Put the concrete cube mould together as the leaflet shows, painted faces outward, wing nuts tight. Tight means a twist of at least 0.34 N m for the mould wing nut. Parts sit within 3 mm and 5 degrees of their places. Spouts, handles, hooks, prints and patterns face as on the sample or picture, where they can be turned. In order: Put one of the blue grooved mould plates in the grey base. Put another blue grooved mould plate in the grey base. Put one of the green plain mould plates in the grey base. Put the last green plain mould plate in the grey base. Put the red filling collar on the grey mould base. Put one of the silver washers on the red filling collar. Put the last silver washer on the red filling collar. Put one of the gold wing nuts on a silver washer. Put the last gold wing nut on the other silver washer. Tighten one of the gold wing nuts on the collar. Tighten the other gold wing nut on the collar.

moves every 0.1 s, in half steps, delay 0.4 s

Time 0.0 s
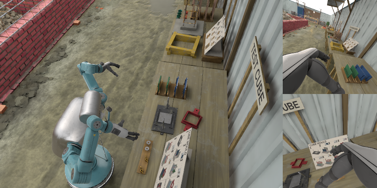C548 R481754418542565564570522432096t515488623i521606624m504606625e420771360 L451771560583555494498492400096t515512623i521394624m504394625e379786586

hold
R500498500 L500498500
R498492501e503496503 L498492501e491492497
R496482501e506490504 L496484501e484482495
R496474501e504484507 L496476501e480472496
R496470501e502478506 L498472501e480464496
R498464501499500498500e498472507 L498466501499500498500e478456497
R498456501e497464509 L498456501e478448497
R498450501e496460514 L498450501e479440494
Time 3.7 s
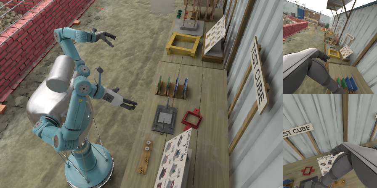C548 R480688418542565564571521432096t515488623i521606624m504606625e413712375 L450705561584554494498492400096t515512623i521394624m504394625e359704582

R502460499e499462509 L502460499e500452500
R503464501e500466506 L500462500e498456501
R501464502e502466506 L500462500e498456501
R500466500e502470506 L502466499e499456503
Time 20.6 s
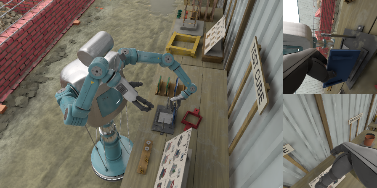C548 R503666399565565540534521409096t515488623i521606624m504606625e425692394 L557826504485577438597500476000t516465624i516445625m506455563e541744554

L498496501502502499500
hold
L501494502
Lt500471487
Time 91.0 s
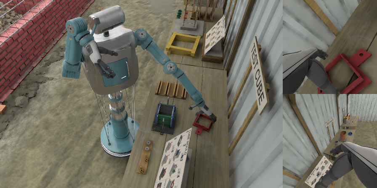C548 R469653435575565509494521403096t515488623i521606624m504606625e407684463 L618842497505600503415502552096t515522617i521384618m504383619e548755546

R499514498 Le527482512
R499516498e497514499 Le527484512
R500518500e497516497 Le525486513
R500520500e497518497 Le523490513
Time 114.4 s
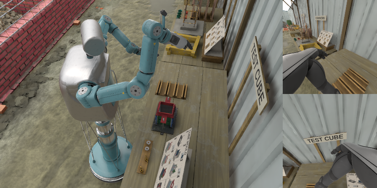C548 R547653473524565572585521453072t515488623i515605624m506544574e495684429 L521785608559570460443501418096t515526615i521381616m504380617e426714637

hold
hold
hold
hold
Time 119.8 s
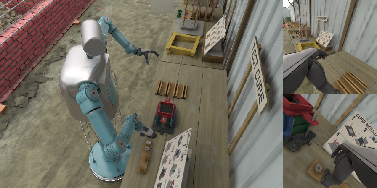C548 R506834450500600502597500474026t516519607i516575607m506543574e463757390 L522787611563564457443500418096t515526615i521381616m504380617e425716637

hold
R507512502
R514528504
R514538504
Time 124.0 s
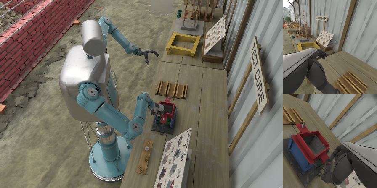C548 R527812488500600500600500502014t517526606i518566608m506543568e485754416 L522787611563564457443500418096t515526615i521381616m504380617e425716637

R545492590502488499500t499502499i500495498m500501499
R545498588501488497500i501495498m500501498
R539508580501490497500
R532518565501494497500m500500498
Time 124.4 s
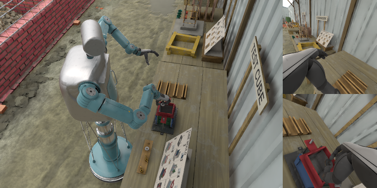C548 R537808507499600500599501513014t517526606i518566608m506543568e492751433 L522787611563564457443500418096t515526615i521381616m504380617e425716637

R523524543500496500500
R511528520500496500500
R504528505
R500524500
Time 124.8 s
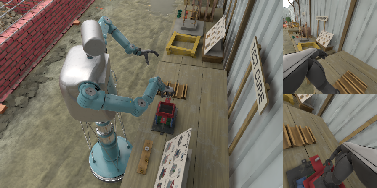C548 R546808525499600500598501522014t517526607i517566608m506544566e492748454 L522787611563564457443500418096t515526615i521381616m504380617e425716637

R502516499t500501499i501496499m500500501
R500508500m500500502
hold
Rm500500502
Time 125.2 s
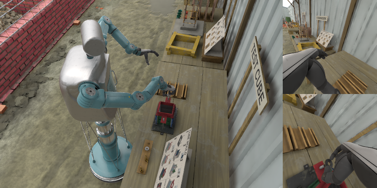C548 R549813531499600500597501524014t517526607i518566608m506544565e489748464 L522787611563564457443500418096t515526615i521381616m504380617e425716637

hold
hold
R500506500499500498500
R502510499499500496500
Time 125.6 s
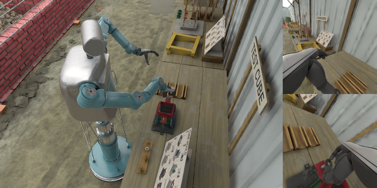C548 R549815531499600500597501524014t517526607i518566608m506544567e489749464 L522787611563564457443500418096t515526615i521381616m504380617e425716637

R500512500496500495500
R500512500
R500510500
R502508499499500498500
R500508500
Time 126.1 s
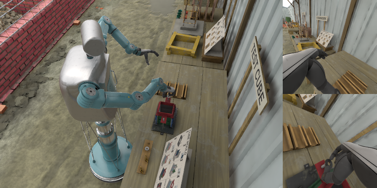C548 R549817531501600499597499524014t517526607i518566608m506544568e488749465 L522787611563564457443500418096t515526615i521381616m504380617e425716637

R500508500
R500506500
hold
hold
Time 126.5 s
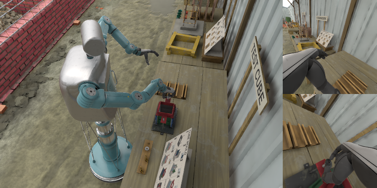C548 R549819531503600498597498524014t517526607i518565608m506544568e487750466 L522787611563564457443500418096t515526615i521381616m504380617e425716637

hold
R500508500
R500518500
R500520500
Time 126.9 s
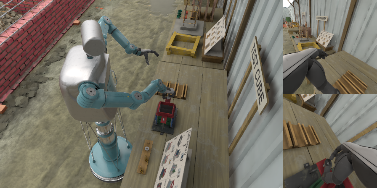C548 R549820531503600498597498524014t517526607i518565608m506544568e487751467 L522787611563564457443500418096t515526615i521381616m504380617e425716637

R500518500
R499512498
hold
R500500500
hold
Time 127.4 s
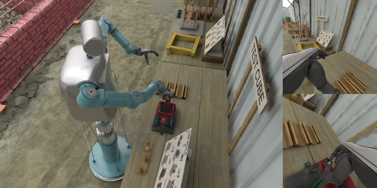C548 R549823531503600498597498524014t517526607i518565608m506544568e486751468 L522787611563564457443500418096t515526615i521381616m504380617e425716637

hold
Ri500498499
Rt500500499i500499500
Rt500499500i500501500
Rt500498500i500502500
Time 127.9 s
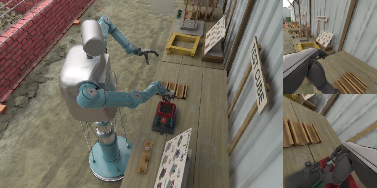C548 R549824531503600498597498524014t517526607i518565608m506544568e485752469 L522787611563564457443500418096t515526615i521381616m504380617e425716637

Rt500497501i500503500
Rt499493500i499509499m500500503
Rt498493500i498509499m500499505
Rt499495499m500499505
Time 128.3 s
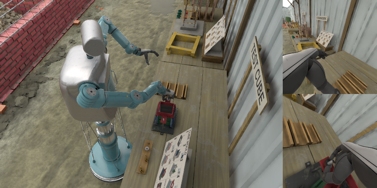C548 R549824531503600498597498524014t517525606i518566608m506544568e485752469 L522787611563564457443500418096t515526615i521381616m504380617e425716637

hold
Rm500500502
R500492500
R500478500
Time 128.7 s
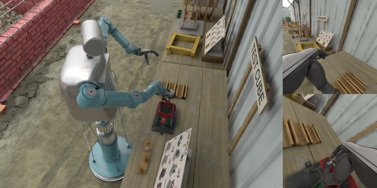C548 R549824531503600498597498524025t516519607i517573608m506544570e485752469 L522787611563564457443500418096t515526615i521381616m504380617e425716637

R500466500e517484482
R501460497e521482480
R494458487501502502500
R485460467501504502500
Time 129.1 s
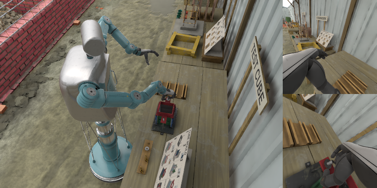C548 R549823531503600498597498524027t516517606i516576607m506543574e485752469 L522787611563564457443500418096t515526615i521381616m504380617e425716637

R472468442500506500500
R461480420500510500500
R455492410501512502500e505512395
R453500404501512502500e498510399
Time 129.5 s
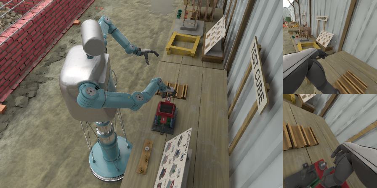C548 R548815529503600498597498523027t516517606i516576607m506543574e489749463 L522787611563564457443500418096t515526615i521381616m504380617e425716637

R450508403499512503500e488510403
R450510403499514503500
R451512405501516502500
R453514404501516502500
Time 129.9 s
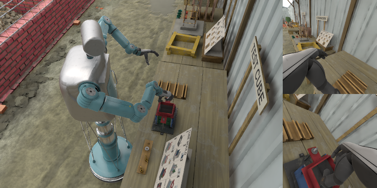C548 R540811513503600499599497517027t516517606i516576607m506543574e492751443 L522787611563564457443500418096t515526615i521381616m504380617e425716637

R453516404501516502500e466504419
R453516404501516502500e463498422
R452520407499516503500e456498424
R452522407499516503500e450498428
